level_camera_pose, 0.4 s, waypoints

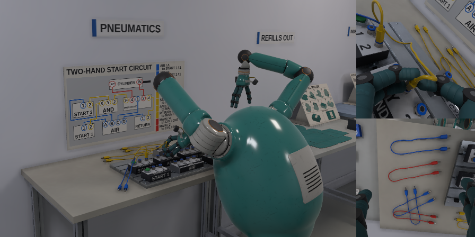R 335 379 1934, 0 100 0, -66 0 -75, 126, tips 0 -75 146, 12 74 147, -12 74 147. L -59 558 1695, -85 49 20, 1 -36 93, 4, tips 0 10 125, 12 -2 126, -12 -19 131. Base. Camera 1489, 0 24 97, 100 -2 0
R584595733500600500434500425126t500500500i500500500m500500500 L485639674415549520501464593004t500500500i500500500m500500500 B500500500

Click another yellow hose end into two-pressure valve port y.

R583595734500600500434500425126 L485640674416550520501463593000t500486493i500507495m500518491
